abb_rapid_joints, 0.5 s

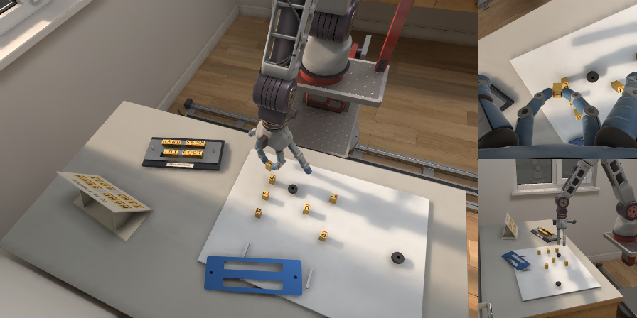R joints 5 25 123 0 33 -74, 733 -36 86, -1 0 -100, 34 94 0, 126, tips 18 -102 129, 18 104 128, -18 15 149, -18 -15 150. Torso joints 386. Camera 1184 109 758, -50 -29 -82, -39 92 -8
MoveAbsJ [4.6,24.7,123.2,-0.1,32.9,-74.4], vmax, fine, tool0;
g_MoveTo 126.1;
Set_thumb [18.4,-101.7,128.8];
Set_index [18.4,103.6,128.0];
Set_middle [-18.4,14.6,149.4];
Set_ring [-18.4,-15.0,149.9];
Set_torso [386.3];

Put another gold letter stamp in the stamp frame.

MoveAbsJ [12.2,28.1,116.6,-0.5,35.7,-31.5], vmax, fine, tool0;
Set_index [18.4,103.5,128.6];
Set_middle [-18.4,2.9,145.3];
Set_ring [-18.4,-4.3,146.3];
